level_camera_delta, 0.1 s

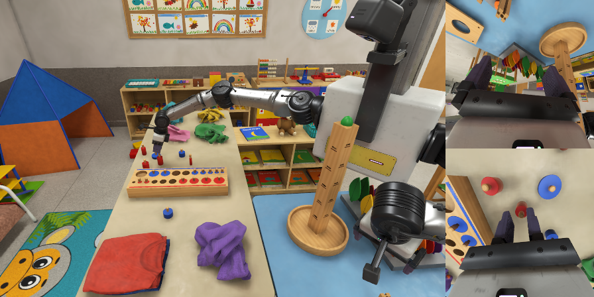R -342 655 1096, -27 96 -1, -4 0 100, 26. L 361 467 353, 32 91 24, -60 0 80, 94. Base. Camera 754, 0 51 86, 100 0 0

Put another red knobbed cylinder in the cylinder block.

R500503500 L500500500 B500500500
